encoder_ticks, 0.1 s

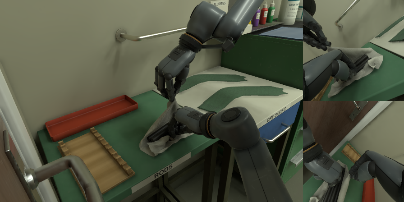R joints 107 47 -112 120 64 -20 30, 482 84 149, 17 -2 -99, 16 99 1, 0, tips 15 43 123, 24 50 125, 6 48 125, -13 48 121. L joints -8 29 -50 117 -48 -53 71, 463 67 22, 48 -3 -88, -88 5 -48, 0, tips 15 -48 122, 24 -53 125, 6 -51 125, -13 -47 121. Torso joints 626. Camera 125 480 425, 66 -58 -48, -69 -72 -7
3261,2579,775,3411,2777,1818,2392,0,15,43,123,24,50,125,6,48,125,-13,48,121,1952,2378,1477,3379,1501,1446,2859,0,15,-48,122,24,-53,125,6,-51,125,-13,-47,121,626

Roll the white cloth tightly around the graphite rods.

3262,2580,775,3412,2778,1817,2393,0,23,77,104,22,27,113,6,37,119,-13,47,121,1953,2378,1477,3377,1502,1446,2859,0,22,-77,105,22,-32,115,6,-40,119,-13,-47,121,626
